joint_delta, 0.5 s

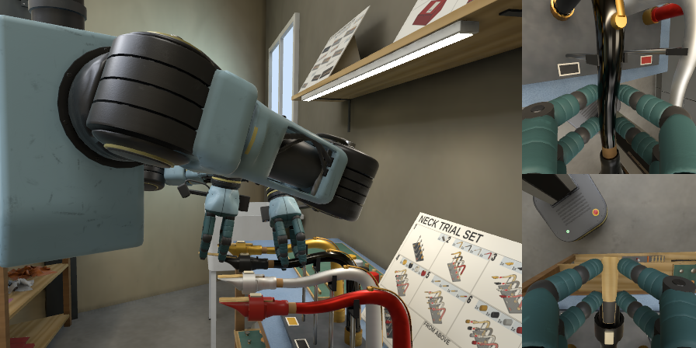R joints 72 3 -78 93 81 -96 29, 351 97 213, -15 10 -98, 53 85 0, 12, tips 19 -13 131, 19 16 131, -19 14 130, -19 -14 130. L joints 67 25 -71 81 -87 80 -76, 488 7 191, -18 -46 -87, -54 -69 47, 13, tips 19 14 131, 19 -16 131, -19 -15 131, -19 13 131. Torso joints 825. Base. Camera -80 -558 427, 65 76 -7, 76 -65 1

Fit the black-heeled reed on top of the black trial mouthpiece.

R507510496494489499481488t500504499i500494498m500495498r500504499 L500501501499500500500487t500484493i500522490m500522489r500479489 B500500500
